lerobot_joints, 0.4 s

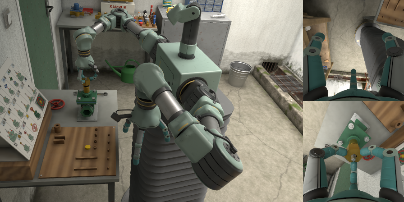R joints 115 70 -118 119 -115 99 -161, 395 -373 206, 0 0 -100, 100 -6 0, 34, tips 0 -25 132, 22 13 133, -21 13 133. L joints 119 68 -81 137 -105 134 -35, 278 298 366, 0 0 -100, 50 -87 0, 142, tips 0 82 147, 71 -41 147, -71 -41 147. Torso joints 412. Base. Camera 487 890 967, -29 -77 -57, -95 29 9
{"right_j1.pos": 115.0, "right_j2.pos": 70.3, "right_j3.pos": -118.0, "right_j4.pos": 119.0, "right_j5.pos": -115.2, "right_j6.pos": 98.9, "right_j7.pos": -160.9, "right_grip.pos": 24, "right_thumb_x.pos": 0.0, "right_thumb_y.pos": -24.9, "right_thumb_z.pos": 131.9, "right_index_x.pos": 21.8, "right_index_y.pos": 13.4, "right_index_z.pos": 132.9, "right_middle_x.pos": -21.0, "right_middle_y.pos": 13.2, "right_middle_z.pos": 132.9, "left_j1.pos": 119.3, "left_j2.pos": 68.3, "left_j3.pos": -81.0, "left_j4.pos": 137.0, "left_j5.pos": -104.6, "left_j6.pos": 133.6, "left_j7.pos": -35.2, "left_grip.pos": 100, "left_thumb_x.pos": 0.0, "left_thumb_y.pos": 82.0, "left_thumb_z.pos": 146.6, "left_index_x.pos": 71.1, "left_index_y.pos": -41.0, "left_index_z.pos": 146.5, "left_middle_x.pos": -71.1, "left_middle_y.pos": -41.0, "left_middle_z.pos": 146.5, "t1.pos": 412.2, "forward.pos": 0.0, "left.pos": 0.0, "turn_left.pos": 0.0}

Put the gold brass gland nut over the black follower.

{"right_j1.pos": 114.4, "right_j2.pos": 70.3, "right_j3.pos": -118.0, "right_j4.pos": 119.0, "right_j5.pos": -115.3, "right_j6.pos": 98.3, "right_j7.pos": -160.5, "right_grip.pos": 14, "right_thumb_x.pos": 0.0, "right_thumb_y.pos": -14.2, "right_thumb_z.pos": 126.6, "right_index_x.pos": 0.9, "right_index_y.pos": 4.4, "right_index_z.pos": 118.0, "right_middle_x.pos": -1.0, "right_middle_y.pos": 6.1, "right_middle_z.pos": 119.9, "left_j1.pos": 119.3, "left_j2.pos": 68.3, "left_j3.pos": -81.0, "left_j4.pos": 137.0, "left_j5.pos": -104.6, "left_j6.pos": 133.6, "left_j7.pos": -35.2, "left_grip.pos": 100, "left_thumb_x.pos": 0.0, "left_thumb_y.pos": 82.0, "left_thumb_z.pos": 146.6, "left_index_x.pos": 71.1, "left_index_y.pos": -41.0, "left_index_z.pos": 146.5, "left_middle_x.pos": -71.1, "left_middle_y.pos": -41.0, "left_middle_z.pos": 146.5, "t1.pos": 412.2, "forward.pos": 0.1, "left.pos": 0.0, "turn_left.pos": 0.0}
